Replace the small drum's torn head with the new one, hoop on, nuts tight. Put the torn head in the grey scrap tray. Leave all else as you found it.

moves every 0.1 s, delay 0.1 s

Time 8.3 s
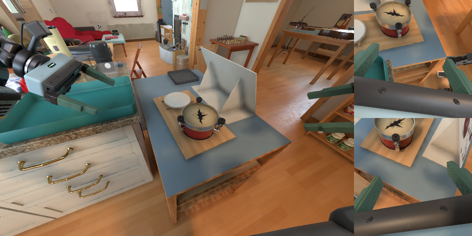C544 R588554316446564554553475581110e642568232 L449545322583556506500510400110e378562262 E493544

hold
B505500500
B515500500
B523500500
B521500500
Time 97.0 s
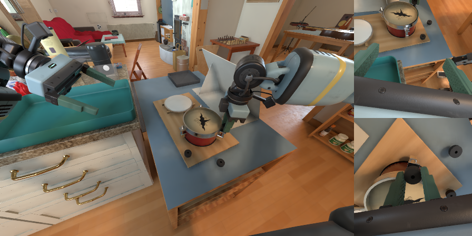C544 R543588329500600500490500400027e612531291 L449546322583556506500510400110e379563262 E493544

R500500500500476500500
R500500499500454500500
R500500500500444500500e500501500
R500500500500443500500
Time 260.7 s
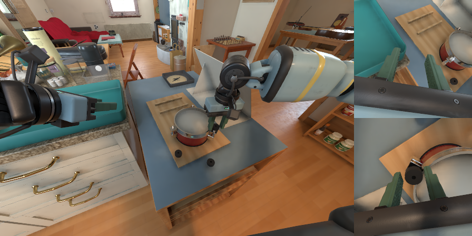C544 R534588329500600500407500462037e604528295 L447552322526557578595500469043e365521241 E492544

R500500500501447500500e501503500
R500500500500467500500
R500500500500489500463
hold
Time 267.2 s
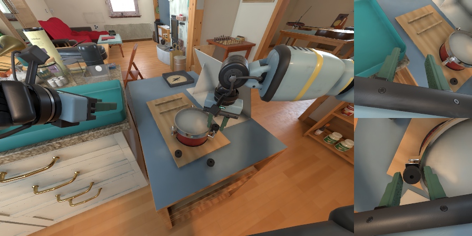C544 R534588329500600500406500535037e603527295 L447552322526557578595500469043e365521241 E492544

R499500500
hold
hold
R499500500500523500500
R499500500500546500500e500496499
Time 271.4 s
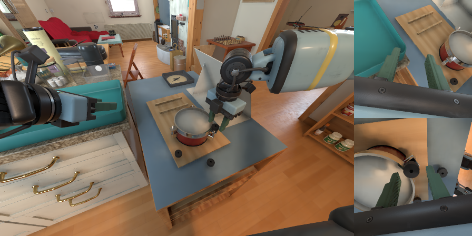C544 R534583328500600500559500419044e602514292 L447552322526557578595500469043e365521241 E492544

R499499493500447500500
R499500493500445500500e503505500
R498500492500445500500e504503499
R498500491500446500500e503504500
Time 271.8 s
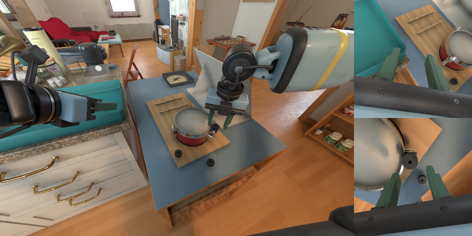C544 R533581325500600500598500481044e603516292 L447552322526557578595500469043e365521241 E492544

R498501492500446500500e503507501
R499502492501446500500e504507500
R499502491500446500500e504507500
R498501491500445500500e504506500
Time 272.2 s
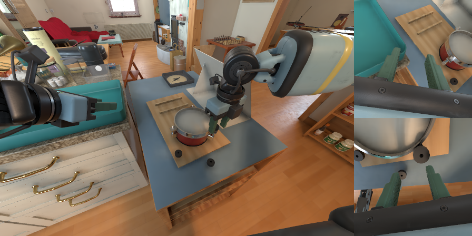C544 R533581321500600500580500560044e604519292 L447552322526557578595500469043e365521241 E492544

R498501492500446500500e501505501
R498502492500446500500e501505501
R498502491500445500500e502507501
R499501491500445500500e503506500
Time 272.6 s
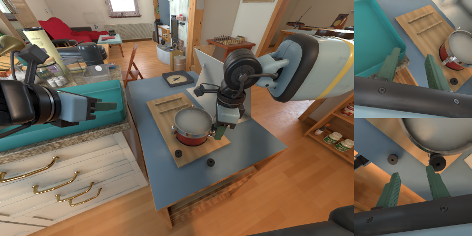C544 R532582317500600500509500600044e605521293 L447552322526557578595500469043e365521241 E492544

R499502492500446500500e502504500
R498502492500446500500
R498502492500446500500
R499502493499446500500e501506501
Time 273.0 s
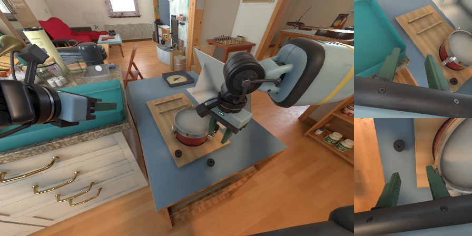C544 R531583314500600500432500573044e606524293 L447552322526557578595500469043e365521241 E492544

R499503494500446500500e500505501
R499503493500446500500e501506501
R499503493500445500500e500505501
R499504494500445500500e500505501
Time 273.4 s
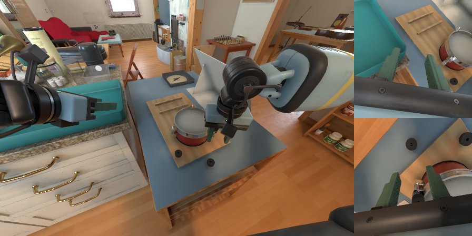C544 R531584310500600500400500499044e606527294 L447552322526557578595500469043e365521241 E492544

R499504495500446500500e500505501
R499504495500447500500e500505501
R499506494500448500500e500505501
R499511493500455500500
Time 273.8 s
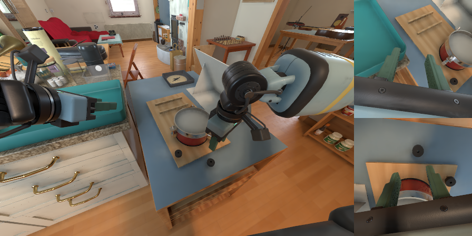C544 R530585308500600500433500426044e607529294 L447552322526557578595500469043e365521241 E492544

R498525491500475500500
R498535491500493500500
R499533494
R500524499
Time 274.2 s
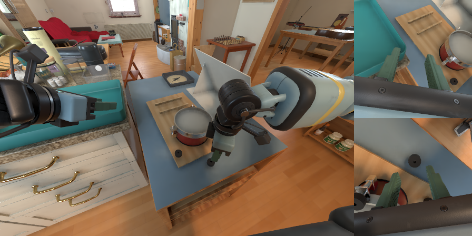C544 R529595304500600500470500405044e606535295 L447552322526557578595500469043e365520241 E492544

R500513500
R500505500
R500502500
hold
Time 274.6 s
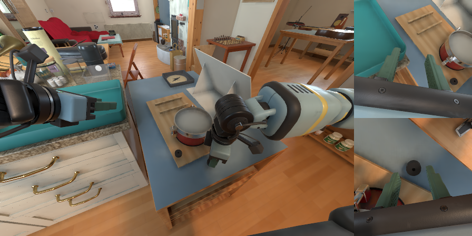C544 R529602304500600500469500405044e606538295 L447552322526557578595500469043e365520241 E492544

hold
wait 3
R499499500
hold
hold
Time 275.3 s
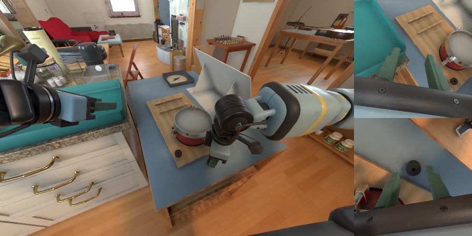C544 R529602304500600500469500405044e606538295 L447552322526557578595500469043e365520241 E492544

R500509500
R499517500
R499519500
R500515500e498504501
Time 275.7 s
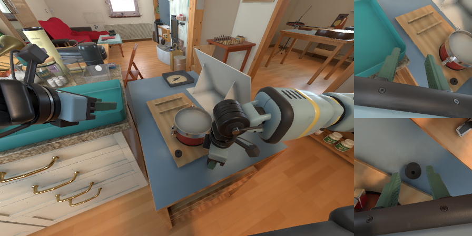C544 R529607304500600500469500405044e606540296 L447552322526557578595500469043e365520241 E492544

R500508500
R500502500501500500500
hold
hold
